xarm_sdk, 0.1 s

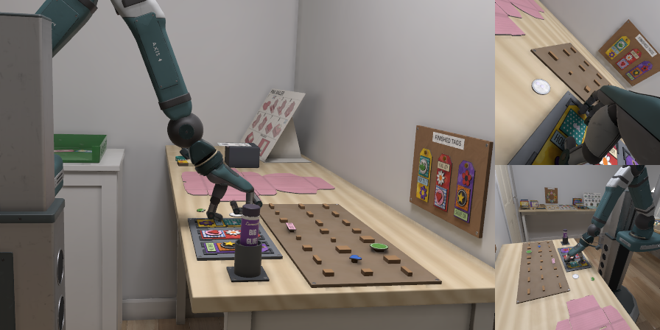R 83 -477 3, 0 0 -100, 2 -100 0, 32, tips 16 15 108, 16 79 109, 6 44 74. Base. Camera -1108 -301 343, 97 -16 -17, -16 -99 4
arm.set_servo_cartesian([82.8, -476.8, 3.2, -179.9, 0.1, 1.1])
arm.set_gripper_position(281)
arm.move_thumb(16.2, 14.5, 108.1)
arm.move_index(15.6, 78.9, 108.8)
arm.move_middle(6.4, 43.6, 73.9)
base.move(0.0, 0.0, 0.0)

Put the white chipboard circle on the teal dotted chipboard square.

arm.set_servo_cartesian([83.8, -476.7, 11.1, -179.9, 0.1, 1.1])
arm.set_gripper_position(270)
arm.move_thumb(16.2, 16.5, 107.1)
arm.move_index(15.7, 78.9, 108.8)
arm.move_middle(6.4, 43.6, 74.1)
base.move(0.1, 0.0, 0.0)
